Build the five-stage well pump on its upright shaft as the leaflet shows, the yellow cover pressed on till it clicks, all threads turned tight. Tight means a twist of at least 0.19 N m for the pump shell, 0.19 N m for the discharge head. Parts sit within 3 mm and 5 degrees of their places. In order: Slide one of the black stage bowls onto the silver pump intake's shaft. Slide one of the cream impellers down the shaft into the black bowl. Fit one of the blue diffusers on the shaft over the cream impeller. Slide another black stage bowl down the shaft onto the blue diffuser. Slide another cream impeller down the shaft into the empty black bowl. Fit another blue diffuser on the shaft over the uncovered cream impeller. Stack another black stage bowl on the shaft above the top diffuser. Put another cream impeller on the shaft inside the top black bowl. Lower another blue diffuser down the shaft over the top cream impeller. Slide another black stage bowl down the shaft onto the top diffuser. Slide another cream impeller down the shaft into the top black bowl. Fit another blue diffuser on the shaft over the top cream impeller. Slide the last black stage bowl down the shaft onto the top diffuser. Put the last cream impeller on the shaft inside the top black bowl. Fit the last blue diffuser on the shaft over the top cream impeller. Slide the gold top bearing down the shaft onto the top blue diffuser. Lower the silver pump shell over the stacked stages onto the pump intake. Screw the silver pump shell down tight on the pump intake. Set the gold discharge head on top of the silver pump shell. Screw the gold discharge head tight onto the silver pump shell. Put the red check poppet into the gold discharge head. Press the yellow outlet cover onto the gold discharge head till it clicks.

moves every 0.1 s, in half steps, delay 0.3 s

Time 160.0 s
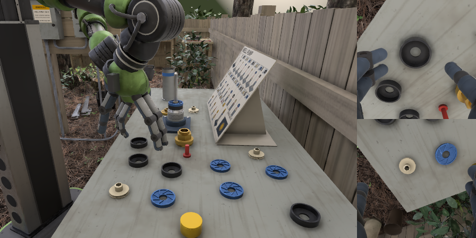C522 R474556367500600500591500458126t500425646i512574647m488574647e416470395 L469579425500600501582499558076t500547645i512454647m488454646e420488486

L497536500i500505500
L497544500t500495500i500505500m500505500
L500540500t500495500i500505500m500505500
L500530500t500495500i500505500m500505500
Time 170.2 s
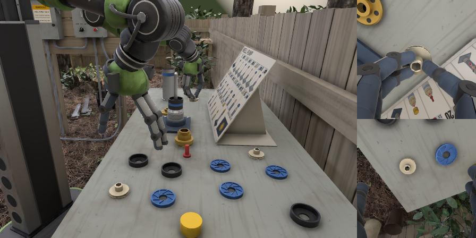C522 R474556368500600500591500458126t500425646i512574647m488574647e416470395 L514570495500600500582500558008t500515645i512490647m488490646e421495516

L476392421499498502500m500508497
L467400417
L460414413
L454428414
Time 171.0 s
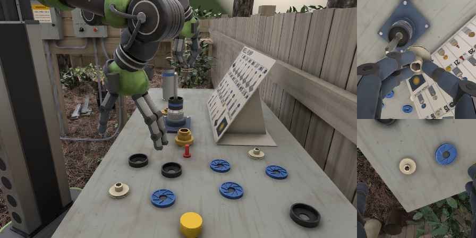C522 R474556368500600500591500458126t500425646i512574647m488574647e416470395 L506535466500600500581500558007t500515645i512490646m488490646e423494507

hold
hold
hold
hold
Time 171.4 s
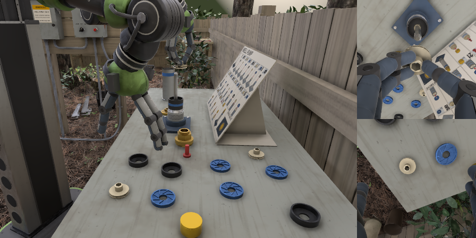C522 R474556368500600500591500458126t500425646i512574647m488574647e416470395 L501532458500600500581500558007t500515645i512490646m488490646e423493504

L490504515500500503500
L481510526
L478514534502500504500
L482514529500500503500
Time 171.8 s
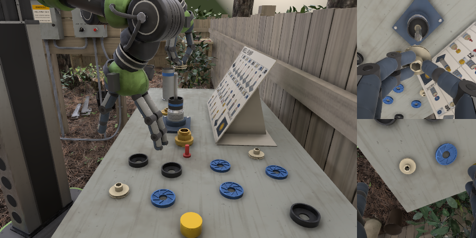C522 R474556368500600500591500458126t500425646i512574647m488574647e416470395 L501532458500600500581500558007t500515645i512490646m488490646e423493504

L489514520500500503500
L492516509
L497518503
L497520500
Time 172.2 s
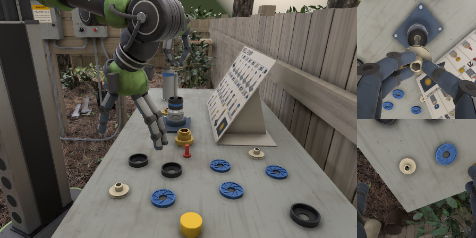C522 R474556368500600500591500458126t500425646i512574647m488574647e416470395 L498534463497600500581502558007t500515645i512490646m488490646e420494507

L499520502
L497518500t500490496i500511495
hold
hold
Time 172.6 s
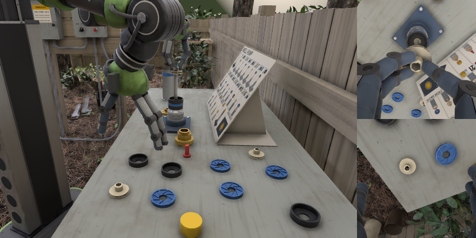C522 R474556368500600500591500458126t500425646i512574647m488574647e416470395 L497538463497600500581502558007t500515645i512490646m488490646e419495508

hold
L499500502
hold
L499504502
L499526502
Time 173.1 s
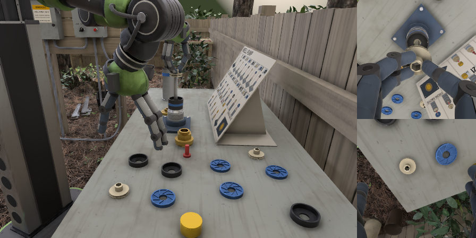C522 R474556368500600500591500458126t500425646i512574647m488574647e416470395 L497540463497600500581502558007t500515645i512491646m488490646e419495509

L499554502
L497572503
L497580503
L499580502501500498500
L499578502
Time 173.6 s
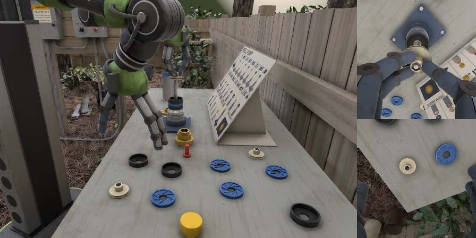C522 R474556368500600500591500458126t500425646i512574647m488574647e416470395 L497544463497600500581502558007t500515645i512491646m488490646e419495509

L499560502
L497538503498502499500
L499518502498514499500
L499506502500526500500
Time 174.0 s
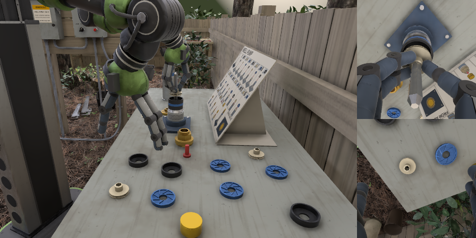C522 R474556368500600500591500458126t500425646i512574647m488574647e416470395 L497558463497600501581502558007t500515645i512491646m488490646e419495509

L499500502500524500500
hold
hold
hold
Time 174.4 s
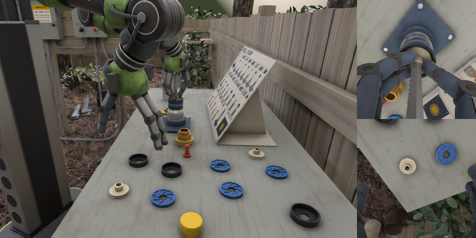C522 R474556368500600500591500458126t500425646i512574647m488574647e416470395 L497563463498600501585502553007t500515645i512491646m488491646e418495509

hold
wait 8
R488512483500486500500t500504500i500496500m500496500 Lt500493498i500509497m500506498
R478524464500472500500t500512500i500488500m500488500 Lt500498499i500503499m500502499
R463530447500460500500 L499498502t500501500i500499500m500499500
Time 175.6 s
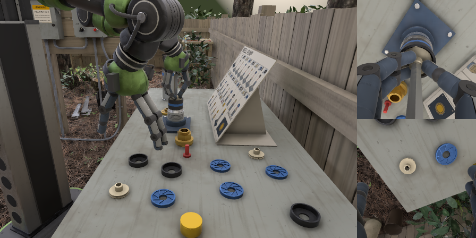C522 R474556368500600500591500458126t500425646i512574647m488574647e416470395 L497563463498600501588502548007t500515645i512491646m488491646e418495510

R454530445500456500500t500511499i500490499m500490499 L499494502t500502500i500498500m500498500
R447526444500454500500t500511499i500490499m500490499 L496474502500502500500t500503500i500497500m500497500
R443522446499454502500t500511500i500489500m500489500 L493452505500506500500t500504500i500496500m500496500
R439518448499454502500t500501500i500499500m500499500 L487444516498520499500t500508500i500489500m500489500
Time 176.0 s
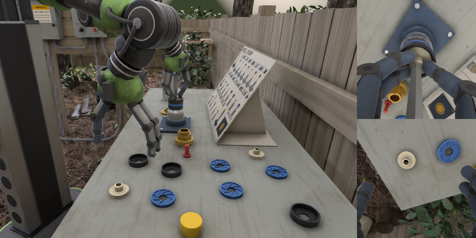C522 R471560363500600500595500470111t500435646i512563647m488563647e417468392 L497563463498600501588502548009t500516645i512490647m488490646e418495510

R438516450498454499500t500513501i500490501m500490501 L486450527498532499500t500505500m500490500
R435514450498454499500t500504500i500496500m500496500 L489460535500542497500i500493500m500493500
R435514450498454499500t500504500i500496500m500496500 L501464537500546497500
R438516450497454500500t500509499i500493500m500493500 L515466538500546497500
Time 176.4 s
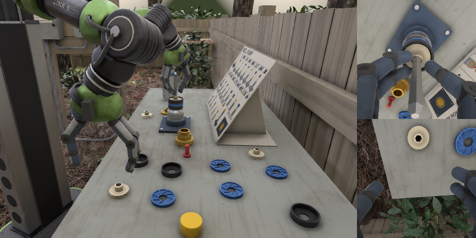C522 R462565352499600501600501498090t500446645i512553647m488553647e411473391 L497557464498600501590502544020t500521645i512484647m488484646e416496512

R441518449499454502500t500524497i500482499m500482499 L530464540498546499500
R441518449500454500500t500498500i500500499m500500499 L534466540498546499500
R439516448500452500500i500506500m500506500 L534470538498542499500
R436516448498452499500i500509500m500509500 L523480526498530499500
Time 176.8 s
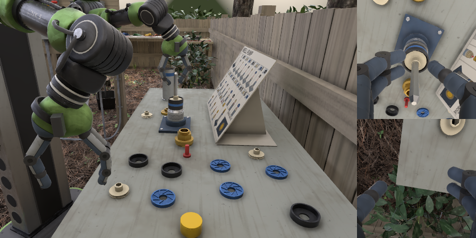C522 R451567343500600500597500526077t500453646i512547647m488547647e401480393 L496550470499600501598501519029t500524645i512478647m488477646e410497517

R436516448498454499500
R438516450498454499500
R438518450498454499500 L499498502
R438518450497454500500
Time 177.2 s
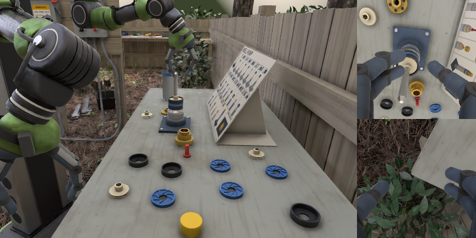C522 R441571334500600501585500552076t500453646i512546647m488546647e392485394 L502545476500600500600500494029t500524645i512477647m488477646e409497519

R444516452497458500500
R461510469499470502500
R479502485
hold
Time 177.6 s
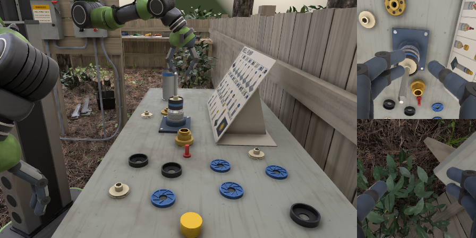C522 R430574325500600501567499574078t500452646i512547647m488547647e384489395 L502545476500600500600500492029t500524645i512477647m488477646e409497519

R497498503498500499500
R500498503
hold
hold
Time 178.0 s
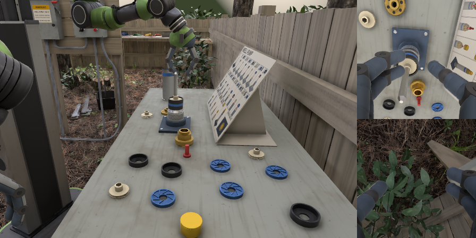C522 R425575320499600500557500582078t500452646i512547647m488547647e381490395 L502545476500600500600500492029t500524645i512477647m488477646e409497519

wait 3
R497496503
hold
hold
R499498502
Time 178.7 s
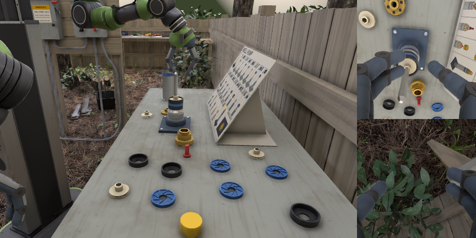C522 R425575320500600500557500582078t500452646i512547647m488547647e381490395 L503545476500600500600500492029t500524645i512477647m488477646e409497519

hold
B500499502
B501496508
B503491518
B505486528
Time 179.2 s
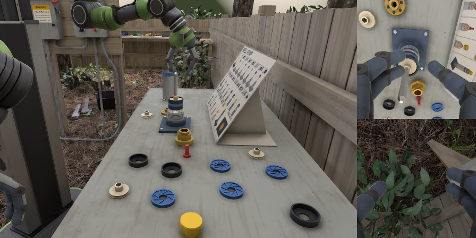C522 R425575320500600500557500582078t500452646i512547647m488547647e380490396 L503545476500600500600500492029t500524645i512477647m488477646e409497519

B507482537
B509478545
B510474553
B511471560
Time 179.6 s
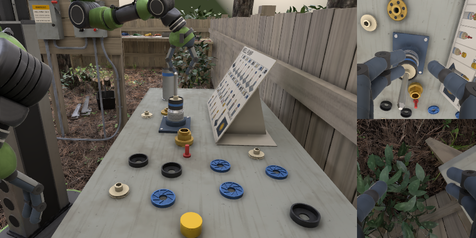C522 R435575321500600500552500585078t500452646i512547647m488547647e384490393 L502545481500600500600500498029t500524645i512477647m488477646e407497518

B513469566
B514466571
B515464575
B516463579
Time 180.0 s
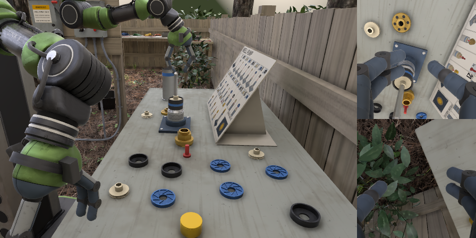C522 R456575322500600500539500592078t500452646i512547647m488547647e397490386 L500545490500600500599500512029t500524645i512477647m488477646e401497513

B517462581
B516461582
B516461582
B516462580
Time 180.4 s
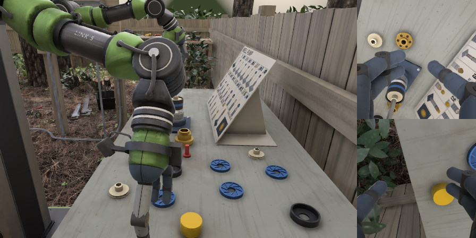C522 R494575332500600500515500599078t500452646i512547647m488547647e418490380 L494545506500600500593500537029t500524645i512477647m488477646e393497504

B516463578
B515464574
B513467570
B512470564
